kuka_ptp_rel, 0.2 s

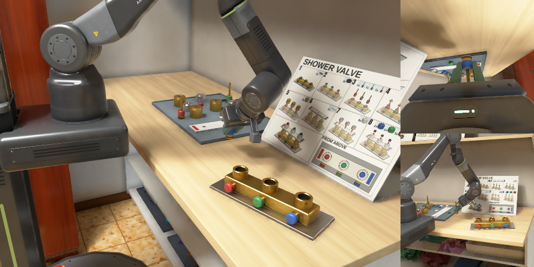R joints 24 60 85 46 66 -144, 481 -75 873, 1 71 -71, -100 1 0, 24. Torso joints 539. Base. Camera 53 -951 1258, 33 86 -38, 94 -34 2

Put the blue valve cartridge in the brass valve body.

PTP_REL {A1 0.06, A2 1.90, A3 -0.45, A4 0.43, A5 -0.97, A6 -1.16}
GRIP(13.9)
